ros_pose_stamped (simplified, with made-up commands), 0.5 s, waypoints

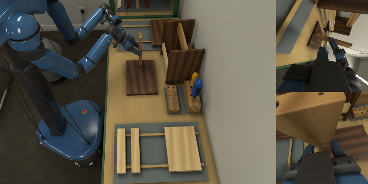R 561 143 149, 72 2 -70, 3 -100 0, 58. L 458 318 145, 59 -74 -34, 20 -27 94, 0. Base. Camera 527 -1026 1278, 1 59 -80, 100 -2 0
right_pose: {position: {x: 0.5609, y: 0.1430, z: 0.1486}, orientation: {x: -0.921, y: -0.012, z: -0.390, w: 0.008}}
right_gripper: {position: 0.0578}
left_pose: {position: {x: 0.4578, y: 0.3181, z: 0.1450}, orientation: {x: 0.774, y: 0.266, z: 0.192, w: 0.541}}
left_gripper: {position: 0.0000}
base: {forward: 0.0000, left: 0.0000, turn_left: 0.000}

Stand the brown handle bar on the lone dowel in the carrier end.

right_pose: {position: {x: 0.5607, y: 0.1434, z: 0.1159}, orientation: {x: -0.923, y: -0.013, z: -0.384, w: 0.007}}
right_gripper: {position: 0.0479}
left_pose: {position: {x: 0.4593, y: 0.3188, z: 0.1439}, orientation: {x: 0.774, y: 0.267, z: 0.191, w: 0.541}}
base: {forward: -0.0001, left: 0.0000, turn_left: 0.000}
